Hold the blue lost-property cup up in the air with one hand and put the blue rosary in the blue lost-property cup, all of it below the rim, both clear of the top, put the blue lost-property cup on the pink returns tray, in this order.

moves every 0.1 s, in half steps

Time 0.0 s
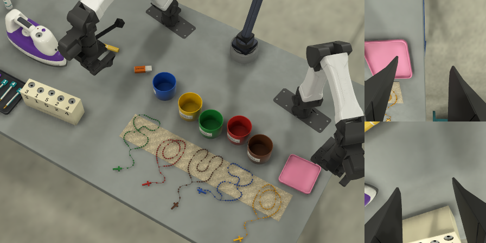C560 R433918557502600502574500433075 L623919458501600500574499433075

L500500500500500500497
R504500500498498501500 L491502500
R511500499493496504491 L477504499498500501493
R521500497487492510500 L450510496497500504500
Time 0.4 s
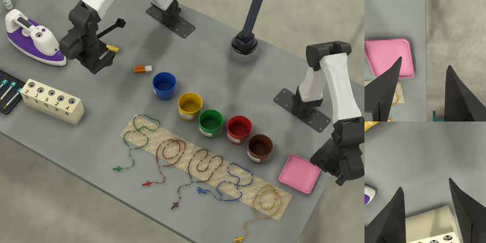C560 R435918557500600499575499434066 L620919458500600499574499433065

R536500494478488514493 L423514493496500505492
R547500490473484517500 L404520492494500506500
R551500490471484518493 L397522491492500507493
R551502490472482520500 L394522490492500507500
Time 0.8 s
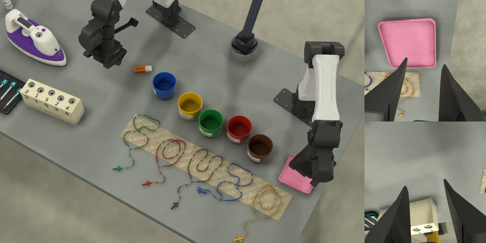C560 R443918555489598481582498443052 L601923456496600495574500433050

R552502494472482520493 L389522491494500506492
R552502494471482518500 L389522493494500506500
R551500492471484518496 L387522494494500506496
R549500493470484517500 L391520494494500506500
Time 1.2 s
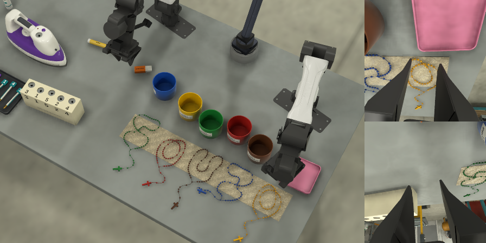C560 R454918553480589460589499454041 L578927455492599490574499433038

R549502493469484515497 L392518491496500505496
R551504492468484513500 L391516490494500506500
R552502491468484513496 L390516488494500506497
R551502492467484511500 L389518491494500506500
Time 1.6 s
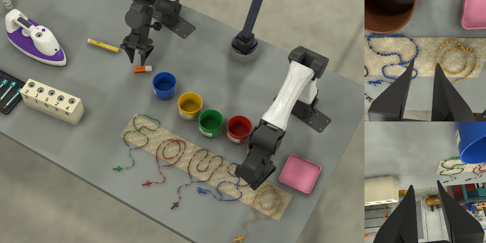C560 R464918550479576439594498465034 L557931453488598486575500433031

R552502494467484511497 L388520492494500506496
R550502495467484511500 L390522495494500506500
R550500495470484512500 L393522493494500506500
R541500495474486510500 L409518493494500506500
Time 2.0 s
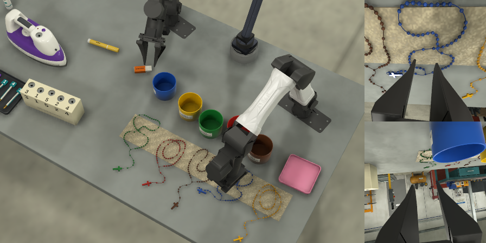C560 R474918549482559421597499476031 L535935452484597482575500434027

R530500497482490508500 L435512495
R517502497489496504500 L463508500
L482504501
hold
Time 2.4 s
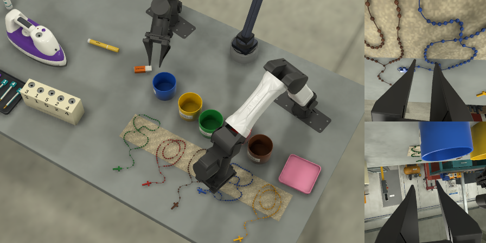C560 R477918548483553417598500480031 L529936452482597481575501433027

hold
R500502500 L499504498
R498510492499500498500 L499510498
R497522483501500497500 L496518497
R497536474502500495500 L496526497
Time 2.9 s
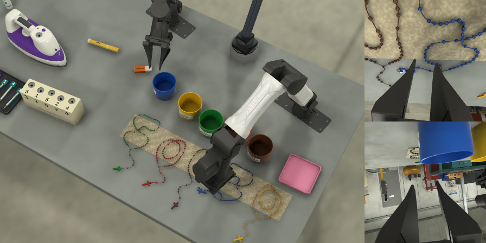C560 R477920547483553417598499480031 L528937452482597481575501433027

R497544470501500493500 L498532497499500498500
R495548471 L497528499
R496548477 L500522500
R495542482 L501516502
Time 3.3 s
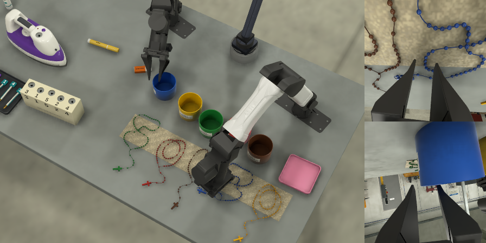C560 R476930541485554417598496480031 L528942451483597481575500433027

R496536489 L501516502
R499522494 L503518501
L499518503
hold
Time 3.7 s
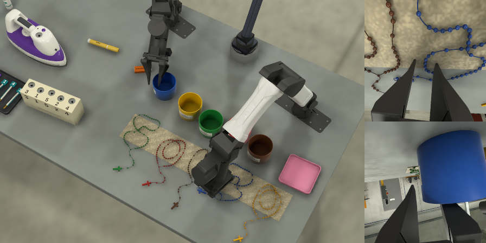C560 R475933539485553417598496480031 L527943451483596480574500433027

L503518501
R500504500500500500496 L503518501500500500496
hold
R498502501500500500496 L500520504502500499496
R498500501500500500496
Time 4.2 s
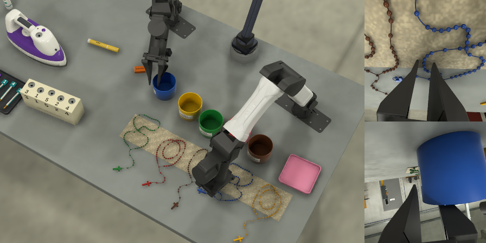C560 R475934539485553417598496480025 L528943451482596479575499433020

R501502502500500500496 L500518504503500498496
R501502502500500500496
R498502501502500499496 L500518504503500498496
R498502501502500499496
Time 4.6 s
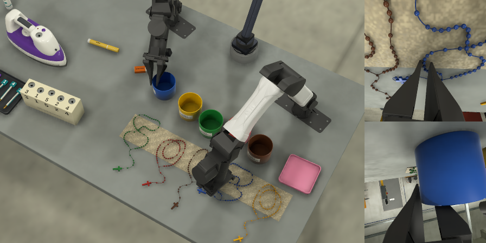C560 R475934539485553417598496480017 L528943451482596479575499433012

R499502503500500500496 L500518504503500498497
R499502503500500500496
R501502502500500500496 L500518504503500498497
hold
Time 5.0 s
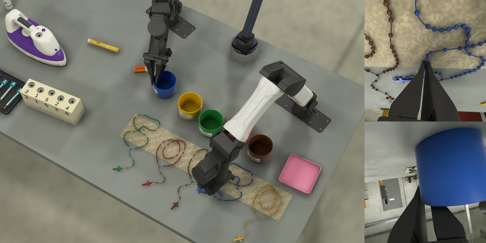C560 R476933539486553417598496480009 L528943451482596479574499433004

R498502501502502499497 L500518504503500498497
hold
hold
L501520506503500498505
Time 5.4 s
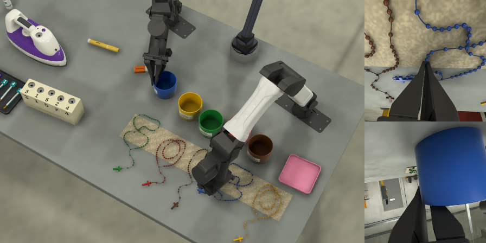C560 R476933539485553417598495480008 L527943451482596479575499433003

hold
hold
L504520507505500497505
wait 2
R498488501501500502500 L502500508500502500500
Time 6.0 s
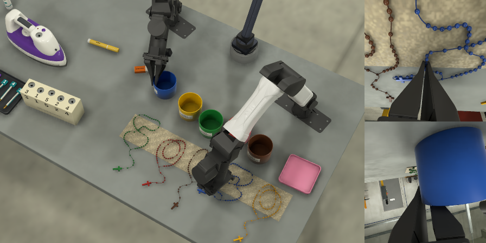C560 R476933539485553417598495480008 L527943451482596479574499433004

R500470500502500503500 L502478508497504504500
R499436498 L503440505494506506500
R500406491498500505500 L499404498491510509500
R505388484497498506500 L495382496489512513500
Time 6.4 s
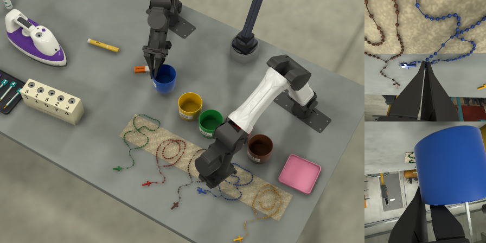C560 R476921539484555418598498480008 L528931451477595477571500430004

R518392474496494505500 L492380498487512514500
R539424455494484501500 L496382500487512514500
R560458430491476500500 L500386500489512513500
R568480416491472500500 L500386504489512513500
